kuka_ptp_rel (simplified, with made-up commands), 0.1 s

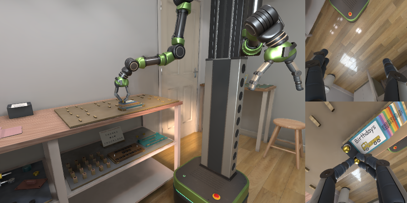R joints 14 4 79 -17 -46 -153, 526 -357 87, 0 0 -100, -83 55 0, 5, tips 0 -12 146, 12 9 146, -12 11 146. L joints 22 -12 116 -42 -110 -89, 321 391 213, 0 0 -100, -58 82 0, 126, tips 0 75 145, 12 -74 147, -12 -74 147. Torso joints 839. Base. Camera 1018 530 295, -63 -75 -22, -76 65 -3

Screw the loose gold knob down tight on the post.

R: PTP_REL {A1 -1.20, A2 1.47, A3 -1.78, A4 -4.98, A5 -6.00, A6 11.96}
R: GRIP(0.0)
